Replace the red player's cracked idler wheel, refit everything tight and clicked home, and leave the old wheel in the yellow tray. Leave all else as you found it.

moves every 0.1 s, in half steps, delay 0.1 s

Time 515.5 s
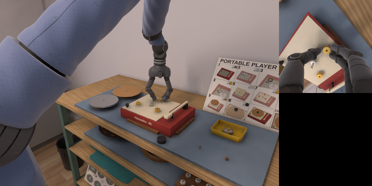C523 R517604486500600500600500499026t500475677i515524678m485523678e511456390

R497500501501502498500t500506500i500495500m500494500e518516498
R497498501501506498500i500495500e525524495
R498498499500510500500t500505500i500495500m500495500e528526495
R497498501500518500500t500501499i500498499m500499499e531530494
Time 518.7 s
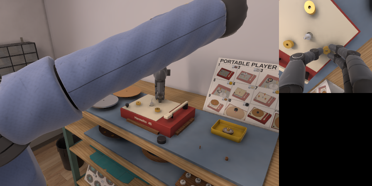C523 R518604486500600500516500599013t500482676i515518678m485516678e543500381

R494498501499590502500e495490504
R494496501500574500500
R496496502500540500500
R497496501500512500500
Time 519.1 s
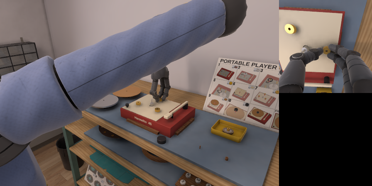C523 R518605486500600500568500573013t500482676i515518678m485516678e543500381

hold
hold
hold
R497496501500498500500t500506498i500495498m500496498e496492502
R497496501500490500500t500503499i500498499m500498499e492482502
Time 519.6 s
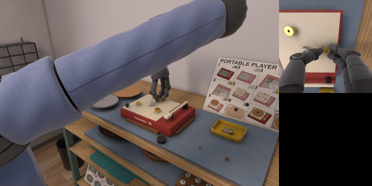C523 R518605486500600500569500572013t500482676i515518678m485516678e543500381

R497494501500456500500t500499500i500501500m500501500e492480502
R497494501500422500500t500498500i500502500m500502500
R497494501502406501500t500497500i500503500m500504500e492480502
R498496499502402501500t500496500i500504500m500504500
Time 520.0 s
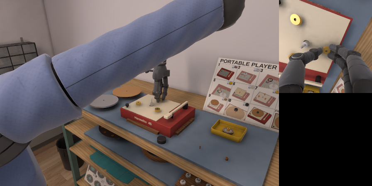C523 R518604486500600500536501593017t500480676i515520678m485518678e541496382

R498496499501402498500i500503500
R498498499501402498500m500503500e489480505
R498498499500404500500t500499500
R497496501500402500500t500499500m500502500e487478505
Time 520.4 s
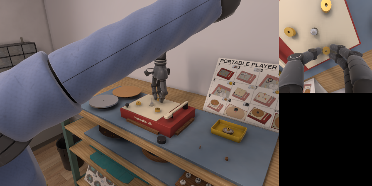C523 R518604486500600500465500594024t500476676i515523678m485522678e539490381

R499498502500402500500
R499496502502402501500e485474504
R498498499502404501500
R497496501501402498500
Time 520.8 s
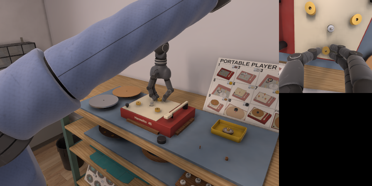C523 R519604486499600500411500546025t500476676i515523678m485523678e536485382

R496496502501400498500e482476509
R496498502500398500500
R497496501500400500500e480474508
R497496501502400501500e477470509
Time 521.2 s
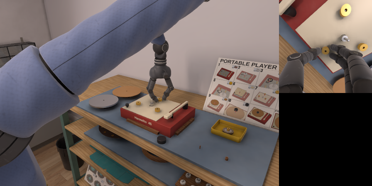C523 R518604486500600499404500473025t500475676i515523678m485523678e532479383

R496496502503398499500
R496496502503398499500
R496498499500398500500e475474512
R496498499500398500500
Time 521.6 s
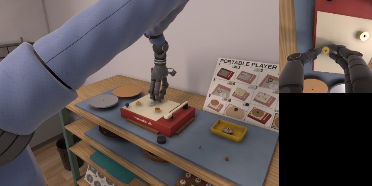C523 R518604487500600500449500414025t500475676i515523678m485523678e527472385

R496496499501400498500e472472513
R496496499502398501500
R496498499502398501500e469472513
R496498499502398501500
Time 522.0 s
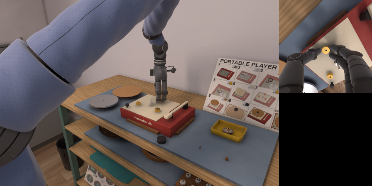C523 R518604487500600500522500403025t500475676i515523678m485523678e520465387

R494496498501400498500
R496496499501402498500
R497496498502402501500
R498496499502402501500e488492507
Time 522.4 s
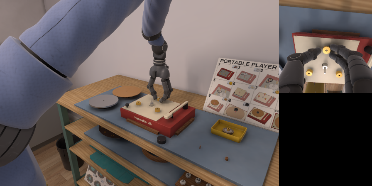C523 R517604487500600500582500443025t500475676i515523678m485523678e512458389

R497496498500404500500e499502504
R497500498500432500500
hold
R497496501500494500500
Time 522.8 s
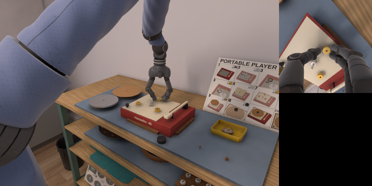C523 R518604486500600500600500498025t500475676i515523678m485523678e510456390

R497496501
hold
Rt500501500i500499500m500499500
R498498499500502500500t500504500i500495500m500496500e513514499
Re521520497
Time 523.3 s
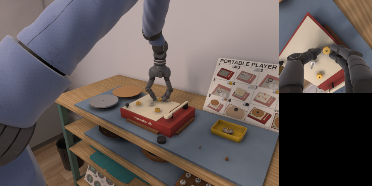C523 R518604486500600500600500499025t500476676i515523678m485523678e510456390

R498500499500504500500t500504500i500495500m500496500e524522497
R496498499500506500500t500501500i500500501m500499500e523522498
R496498499500514500500t500501499i500498499e529530496
R497498501500526500500t500503498i500497498m500498499
